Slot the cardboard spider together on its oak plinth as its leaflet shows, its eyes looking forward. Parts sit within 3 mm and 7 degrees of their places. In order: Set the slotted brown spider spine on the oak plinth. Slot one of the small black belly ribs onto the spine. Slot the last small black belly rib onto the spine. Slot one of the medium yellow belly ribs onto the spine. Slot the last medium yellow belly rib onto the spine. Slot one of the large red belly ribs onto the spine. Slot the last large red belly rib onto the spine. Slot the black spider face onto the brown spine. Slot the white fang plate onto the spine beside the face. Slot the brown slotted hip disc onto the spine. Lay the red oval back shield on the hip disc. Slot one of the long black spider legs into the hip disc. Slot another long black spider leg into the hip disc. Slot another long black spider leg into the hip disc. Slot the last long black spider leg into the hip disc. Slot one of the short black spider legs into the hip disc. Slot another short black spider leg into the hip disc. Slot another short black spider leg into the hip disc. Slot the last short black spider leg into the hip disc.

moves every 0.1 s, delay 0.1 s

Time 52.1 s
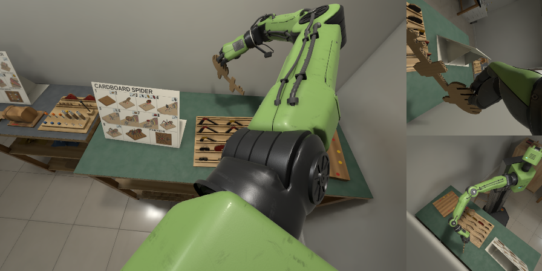C559 R523612419468579553413497451001t515538624i524554626m506554625r490542556e563547342 E448558

B500500474
B500500461
R503500499i498493497r500501499 B500500450
B500500441
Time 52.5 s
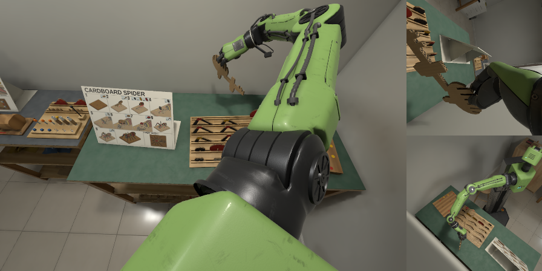C559 R523612419468579553413498451001t515538624i524554626m506554625r490542556e563547342 E448558

B500500435
R500499500 B500500429
R500499500 B500500424
B500500423
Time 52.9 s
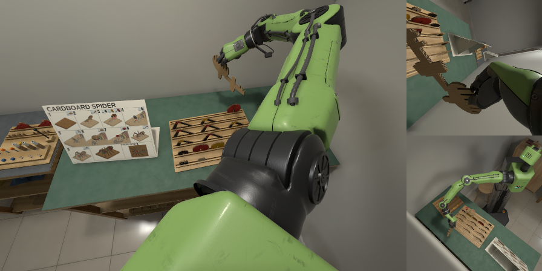C559 R524612419468579553413497451001t515538624i523554625m506554625r490543555e563547342 E448558

B500500423
B500500425
B500500428
B500500436
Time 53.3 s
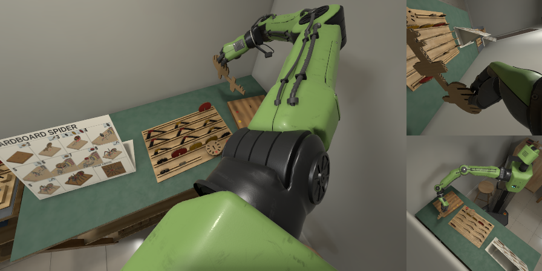C559 R524612419468579553413497451001t515538624i523554625m506554625r490543555e563547342 E448558

B500500444
B500500453
B500500464
R498500500 B500500476
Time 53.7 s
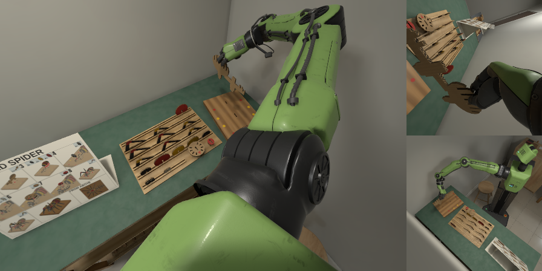C559 R524612419468579553413497451001t515538624i523554625m506554625r490543555e563547342 E448558

B500500489
R497500500
hold
hold
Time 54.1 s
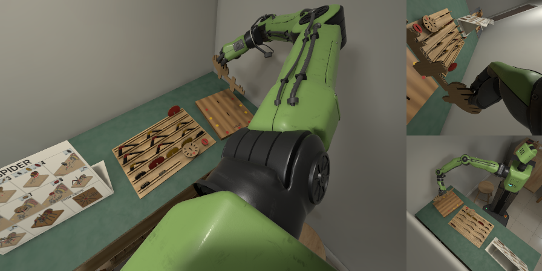C559 R523612419468579553413497451001t515538624i523554625m506554625r490543555e563547342 E448558

hold
hold
hold
R499504500e500504500
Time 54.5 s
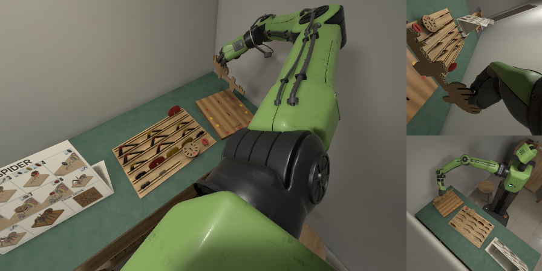C559 R523612419468579553413497451001t515538624i523554625m506554625r490543555e563547342 E448558

R499510500e500510500
R500516500e500516500
R500520500e500520500
R500526500e501523500
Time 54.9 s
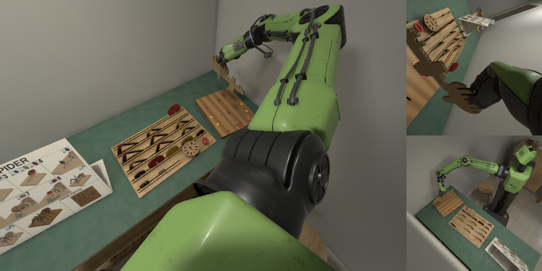C558 R523612419468579553413498451001t515538624i523554625m506554625r490543555e563547342 E448558

R500528500e501524499
R500526500e501524499
R500522501e500522500
R500522501e500522500
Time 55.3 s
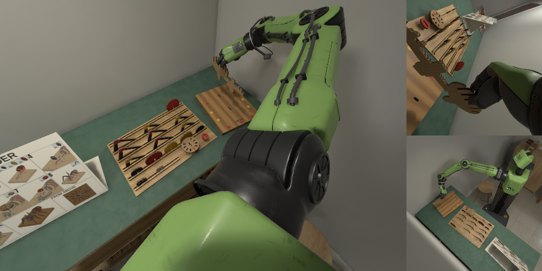C559 R523614418468579553413498451001t515538624i523554625m506554625r490543555e563547342 E448558

R500522501e500522500
R500523500e500522500
R500523500e500522500
R499523501e500522500
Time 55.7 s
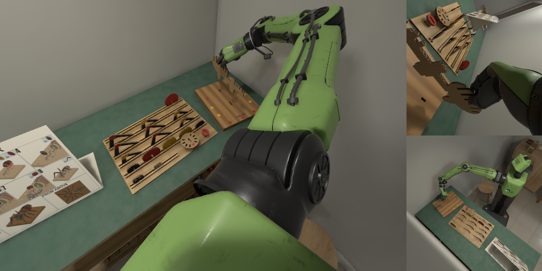C559 R523614419468578553413498451001t515538624i523554625m506554625r490543555e563547342 E448558

R499522501e500522500
R500522501e500522500
R500521501e500522500
R500519500e500521500
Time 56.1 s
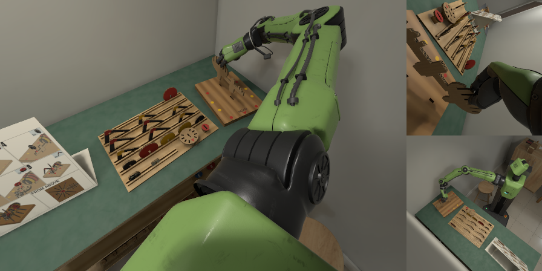C559 R523614419468578553413498451001t515538624i523554625m506554625r490543555e563547342 E448558

R500514500e499518501
R500508500e499510500
R499502500
hold
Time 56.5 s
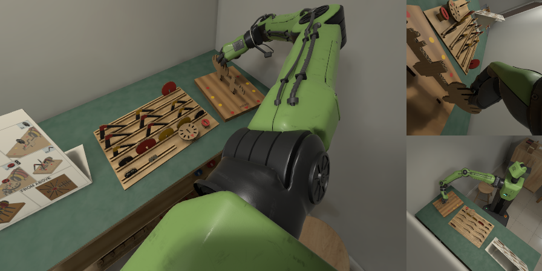C559 R523612419468579553413497451001t515538624i523554625m506554625r490543555e563547342 E448558

hold
hold
R505502500500501501500
R509503500500502503500
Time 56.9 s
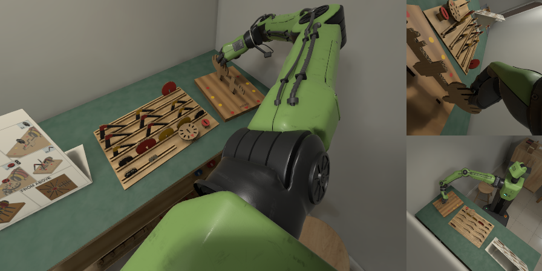C559 R523612419468579553413497451001t515538624i523554625m506554625r490543555e563547342 E448558

R510503500500502503500
R508503499500501502500
hold
hold
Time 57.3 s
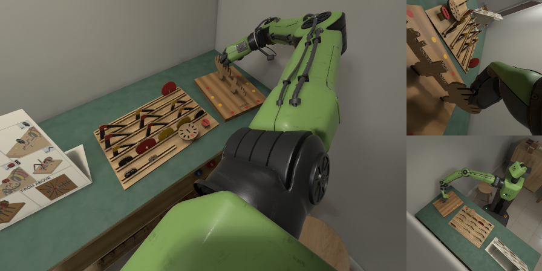C559 R527613419466577554412494453001t515538624i523554625m506554625r490543555e565549341 E448558

hold
R500501500
R500505500e500506500
R500508500e500510500
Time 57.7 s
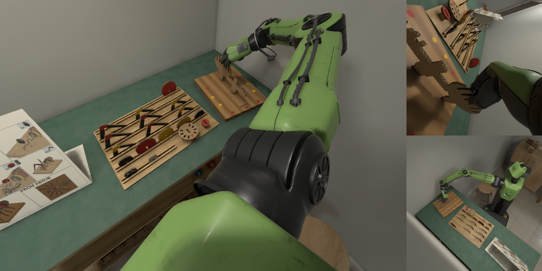C558 R527614419466577554412494453001t515538624i523554625m506554625r490543555e565550341 E448558

R500506501
hold
hold
R500500499
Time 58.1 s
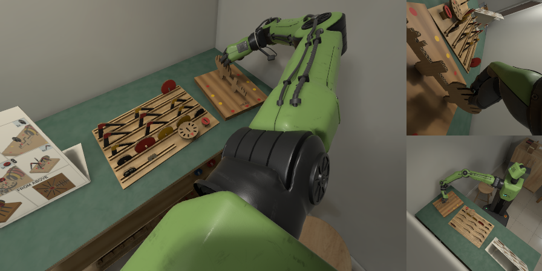C559 R527613419466577554412494453001t515538624i523554625m506554625r490543555e565550341 E448558

hold
hold
R500502500
R500505500
R500507500
